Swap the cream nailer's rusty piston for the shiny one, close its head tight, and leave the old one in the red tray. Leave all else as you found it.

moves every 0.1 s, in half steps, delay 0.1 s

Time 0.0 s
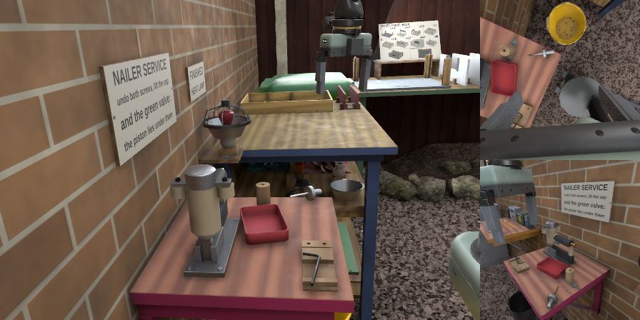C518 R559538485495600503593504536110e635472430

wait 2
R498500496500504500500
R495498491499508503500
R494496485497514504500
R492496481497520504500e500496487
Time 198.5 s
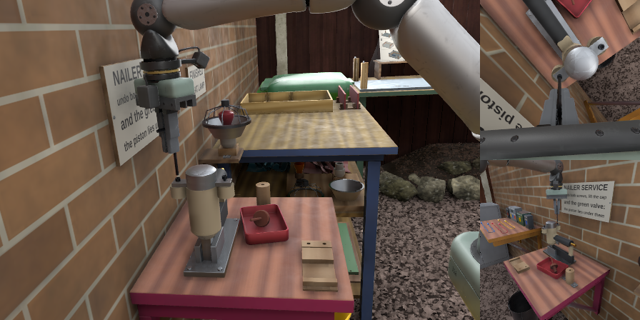C518 R465550423500600500587500451004e556490412

R508500498500386500500
R507500501500386500500
R505502502500394500500
R503510501500436500500
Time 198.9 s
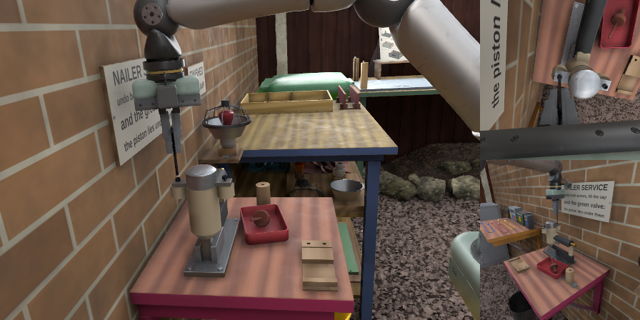C518 R467550423500600500590500544004e557489416

R502518499500478500500
R502514499
R500506500
hold
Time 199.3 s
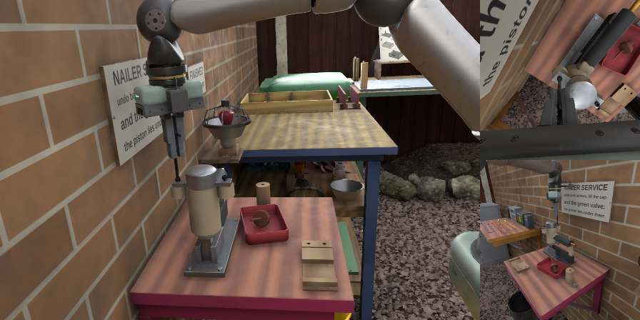C518 R467552423500600500585500553004e558489417

hold
R497504499499550498500
R493504499499598498500
R493504499500614500500
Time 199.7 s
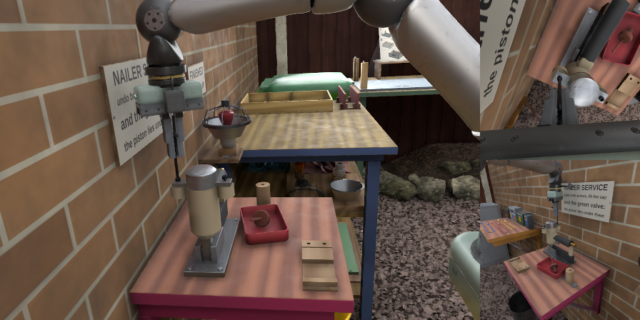C518 R467552422500600499598500519004e557489415

R493504499500616500500
R492504502500616500500
R493504504500618500500
R494504506500618500500e490504473
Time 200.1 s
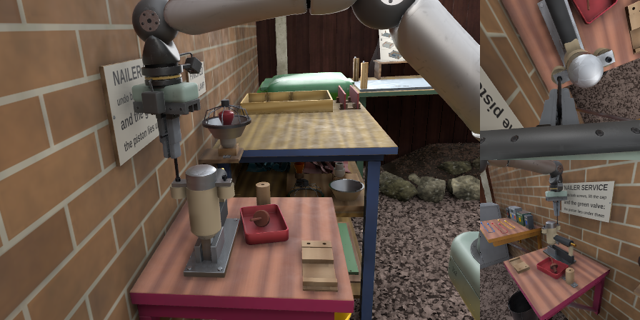C518 R465552423499600500570500428004e555490411

R495504507500616500500
R497504506502616499500
R498504508500616500500
R499504507500616500500
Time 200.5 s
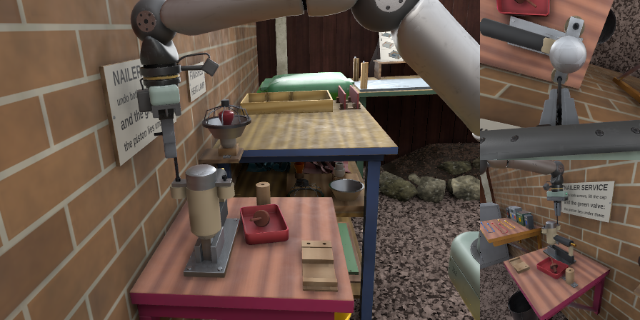C518 R465552424500600500500500400004e553491406

R502504508500618500500
R504504507500618500500
R503504505500616500500
R505504504501616497500
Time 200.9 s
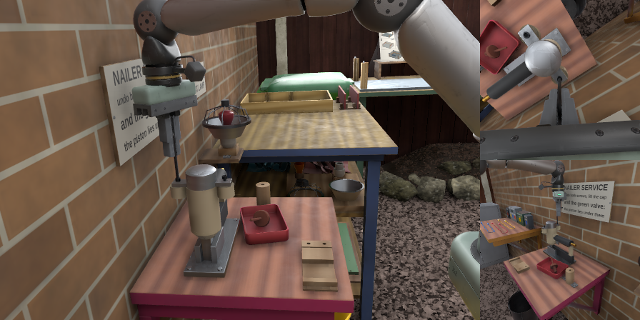C518 R465552426499600500423499436004e553491402

R506504503501616497500
R507504501500616500500
R507504501500614500500
R506504499502598499500
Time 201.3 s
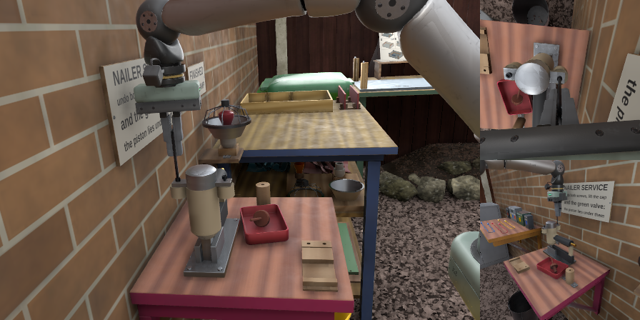C518 R467552426500600500402500517004e553491398

R504504498502580499500
R504504498500572500500
R504504498500566500500
R502504499500544500500
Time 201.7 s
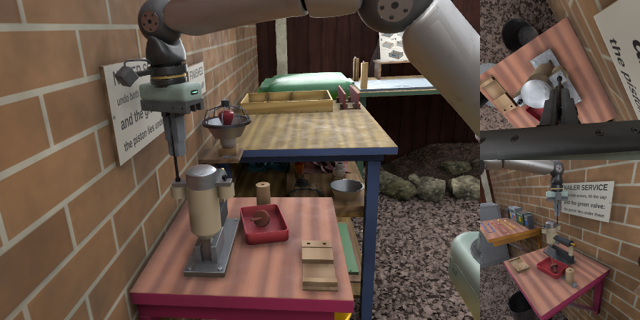C518 R468552425500600500424500565004e553491395

hold
hold
R500502500500494500500
R498498501500486500500
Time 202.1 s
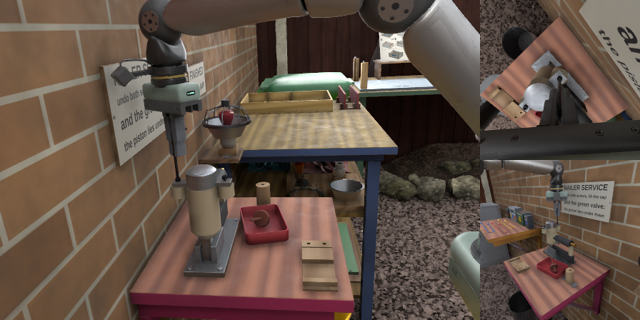C518 R468552425500600500427500568004e553491395

R498490501500488500500
R498484501500488500500
R498490501500458500500
R496498502500422500500
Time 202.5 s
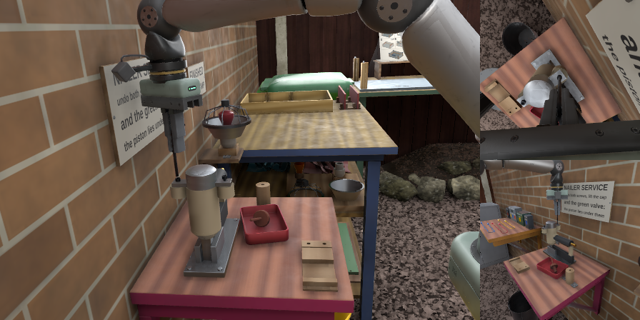C518 R467550426500600500415500553004e553491396

R494500501500406500500
R495500503500404500500
R494500501500404500500
R495500498500410500500
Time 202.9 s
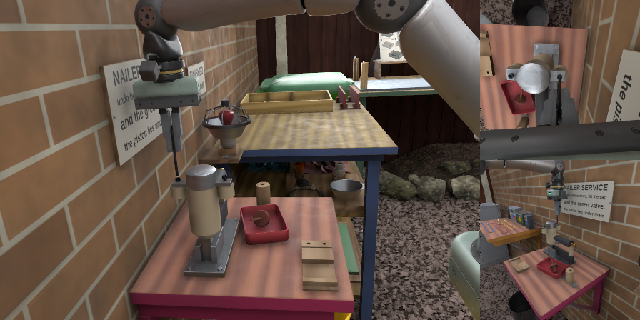C518 R466550426500600500401500483004e553491400

R497500499500446500500
R498498501500482500500
hold
R500502500
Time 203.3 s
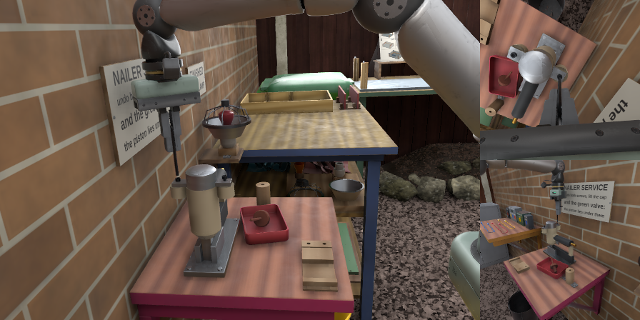C518 R466550426500600500409500459004e553491402

hold
R499502498
R499506498
R500512500
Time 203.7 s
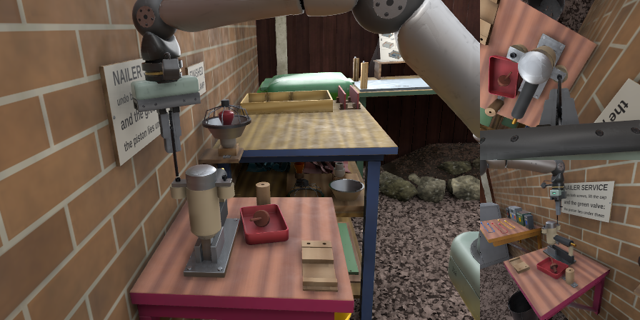C518 R466551426500600500409500459004e553491402

R502514499500508500500
R503510501501546502500
R505504502500586500500
R504504500500590500500
